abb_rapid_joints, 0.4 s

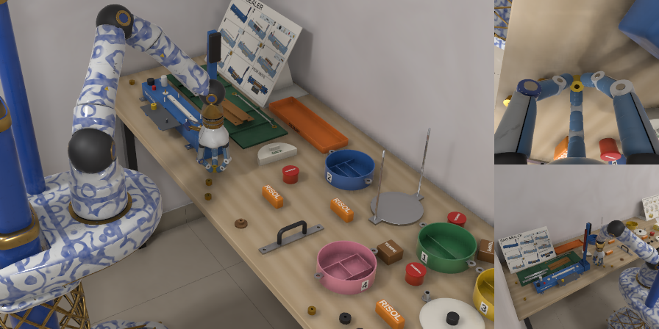R joints -57 47 -51 118 56 44 -31, 450 111 29, 0 0 -100, 100 0 0, 12, tips 0 -14 146, 13 7 146, -12 7 146. Torso joints 529. Base. Camera -345 -1403 1245, 42 70 -58, 86 -52 0
MoveAbsJ [-56.5,47.4,-51.1,117.6,56.4,43.7,-30.7], vmax, fine, tool0;
g_MoveTo 12.2;
Set_thumb [0.0,-13.8,146.1];
Set_index [12.6,7.1,146.5];
Set_middle [-12.3,6.8,146.2];
Set_torso [529.5];
Set_base [0.0,0.0,0.0];

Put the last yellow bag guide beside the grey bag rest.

MoveAbsJ [-64.8,39.2,-62.6,116.8,45.3,52.5,-22.7], vmax, fine, tool0;
g_MoveTo 0.0;
Set_thumb [0.0,-5.8,142.0];
Set_index [1.7,0.7,140.3];
Set_middle [-2.1,0.7,140.5];
Set_torso [530.8];
